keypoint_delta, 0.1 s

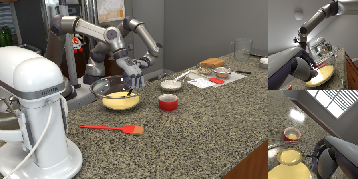R -21 438 1021, -7 100 4, 68 8 -73, 0, tips 17 42 113, 23 53 113, 5 31 98, -10 29 100. L -47 456 1217, -40 63 -66, 18 76 62, 4, tips 17 -43 137, 24 -67 138, 6 -59 138, -13 -67 134. Camera 542, -1 39 92, 100 4 0

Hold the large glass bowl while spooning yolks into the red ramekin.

R536499486497499502503499495t501505496i500498498m500500501r500500500 L501500501498497497500503502t500491497i499506498m500504498r500501499
